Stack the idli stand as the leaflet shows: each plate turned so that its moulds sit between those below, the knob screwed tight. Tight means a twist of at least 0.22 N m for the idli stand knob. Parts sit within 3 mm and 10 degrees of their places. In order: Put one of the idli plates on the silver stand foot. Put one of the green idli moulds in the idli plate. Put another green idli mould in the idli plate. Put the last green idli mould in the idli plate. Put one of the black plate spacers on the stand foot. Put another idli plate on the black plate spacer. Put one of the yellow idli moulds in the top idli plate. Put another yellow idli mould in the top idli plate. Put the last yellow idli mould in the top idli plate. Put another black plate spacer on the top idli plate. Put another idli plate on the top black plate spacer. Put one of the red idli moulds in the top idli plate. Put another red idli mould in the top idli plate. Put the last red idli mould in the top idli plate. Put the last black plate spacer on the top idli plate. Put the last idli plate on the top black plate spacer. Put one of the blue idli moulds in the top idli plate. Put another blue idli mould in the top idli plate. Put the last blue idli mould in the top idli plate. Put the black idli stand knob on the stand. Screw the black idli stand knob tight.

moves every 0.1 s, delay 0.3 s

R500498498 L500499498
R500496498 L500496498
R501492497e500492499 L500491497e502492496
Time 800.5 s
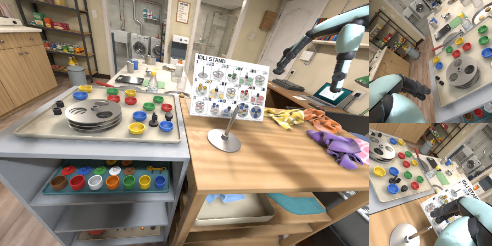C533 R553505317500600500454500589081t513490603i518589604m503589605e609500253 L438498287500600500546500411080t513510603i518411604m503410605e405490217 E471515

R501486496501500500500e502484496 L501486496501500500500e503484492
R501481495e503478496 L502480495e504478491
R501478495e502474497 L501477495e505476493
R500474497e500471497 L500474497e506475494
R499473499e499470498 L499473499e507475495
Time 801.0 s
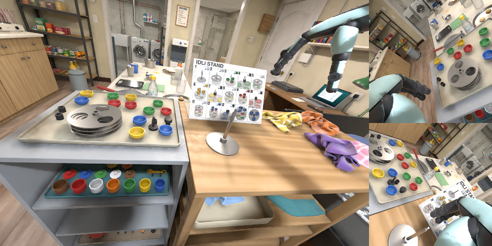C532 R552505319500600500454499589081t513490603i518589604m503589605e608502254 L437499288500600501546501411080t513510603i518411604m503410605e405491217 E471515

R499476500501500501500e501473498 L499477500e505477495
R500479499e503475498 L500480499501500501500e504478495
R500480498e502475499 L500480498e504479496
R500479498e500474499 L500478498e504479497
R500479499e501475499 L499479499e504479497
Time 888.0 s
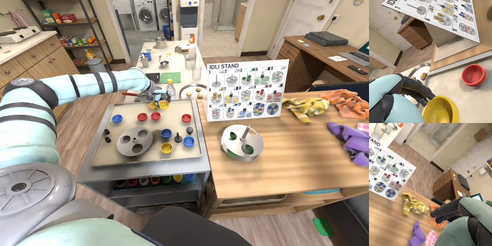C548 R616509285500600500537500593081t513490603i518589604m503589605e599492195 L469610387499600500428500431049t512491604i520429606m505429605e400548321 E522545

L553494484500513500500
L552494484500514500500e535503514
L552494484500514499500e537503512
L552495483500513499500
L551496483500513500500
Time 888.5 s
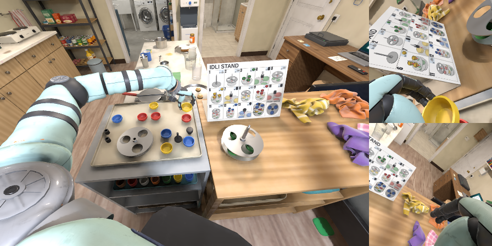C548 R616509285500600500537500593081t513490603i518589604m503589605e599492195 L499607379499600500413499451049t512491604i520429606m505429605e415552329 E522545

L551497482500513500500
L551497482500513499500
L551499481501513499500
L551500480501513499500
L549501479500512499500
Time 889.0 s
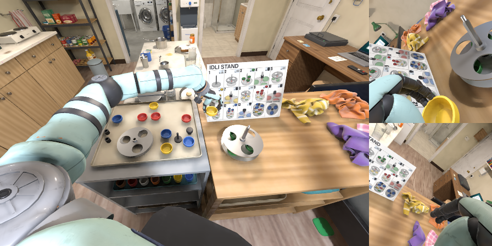C548 R616509285500600500537500593081t513490603i518589604m503589605e599492195 L528606370499600499403499475049t512491604i520429606m505429605e437554335 E522545

L548503478501512499500
L546508475501513500500
L542511473501513500500
L531512475501510499500
L518512480500507499500
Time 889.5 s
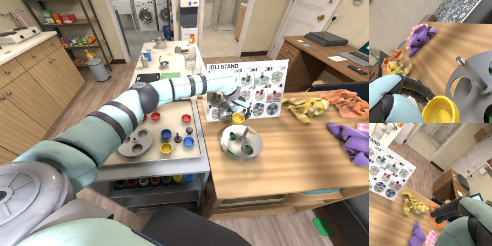C548 R616509285500600500537500593081t513490603i518589604m503589605e599492194 L556608359499600500400499500049t512491604i520429606m505429605e464559332 E522545

L507508488500504499500
L501502496
hold
hold
hold
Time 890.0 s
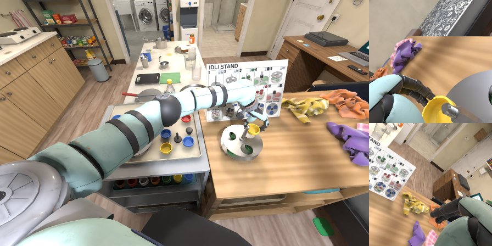C548 R615509285500600500537500593081t513490603i518589604m503589605e598492195 L569614349500600500401500515049t512491604i520429606m505429605e480563324 E522545

hold
L497498499
L496498499
hold
hold
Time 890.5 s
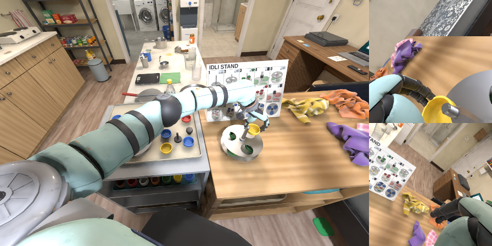C548 R615509285500600500537500593081t513490603i518589604m503589605e598492195 L569614349500600500401500515049t512491604i520429606m505429605e481563324 E522545

hold
hold
L497506500e502501499
L496514501e503505498
L497514501
L498510499t501491500i500504500m500504500
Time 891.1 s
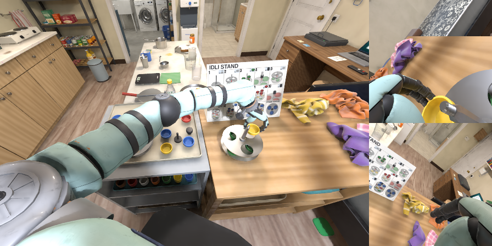C548 R615509285500600500537500593081t513490603i518589604m503589605e598492195 L568614349500600500401500515049t512491604i520429606m505429605e480563324 E522545

L498505499t500497500i500501500m500501500
L499501499t500501500i500499500m500499500
L499499498t500501500i500499500m500499500
Lt500502500i500498500m500498500
Lt500502500i500497500m500497500
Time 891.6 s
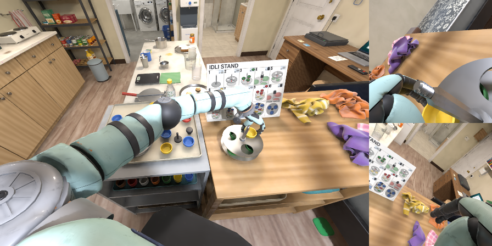C548 R615509285500600500537500593081t513490603i518589604m503589605e598492195 L568621349500600500401500515050t512491605i520429606m505429605e481566323 E522545

Lt500507500i500494500m500494500
Lt500506500i500496500m500496500
hold
L498496500
L498484500
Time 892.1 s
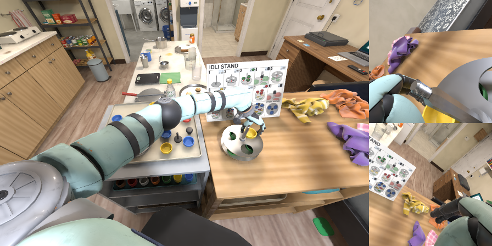C548 R615509285500600500537500593081t513490603i518589604m503589605e598492195 L568621349500600500401500515057t512495605i520425606m506425605e481566323 E522545

L495472501t500503500i500497500m500497500
L482466506t500504500i500496500m500496500
L468465510m500496500
L455475508
L446486503e445493517
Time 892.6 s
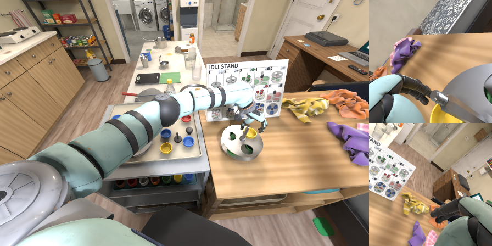C548 R615509285500600500537500593081t513490603i518589604m503589605e598492195 L567615350500600500401500515064t512499605i520422606m506422605e479563325 E522545

L442494498
L442500494
L444503492
L444505490
L444508488
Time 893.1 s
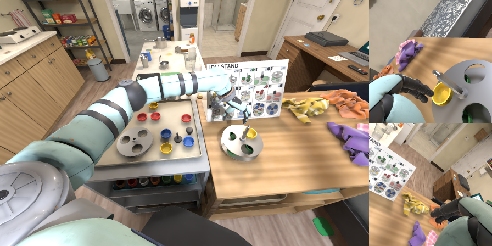C548 R615509285500600500537500593081t513490603i518589604m503589605e599492194 L543604352501600501401500515072t512503604i520419606m506419605e451558334 E522545

L445510488
L445511487
L446512486
L447515486
L448517486
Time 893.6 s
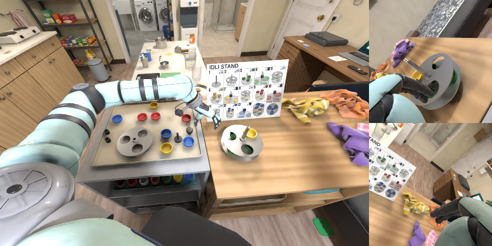C548 R616509285500600500537500593081t513490603i518589604m503589605e599492195 L513608347501600501401500515072t512503604i520419606m506419605e421559331 E522545

L449520487e463494475
L452521488
L461520491
L472516494
L486509497
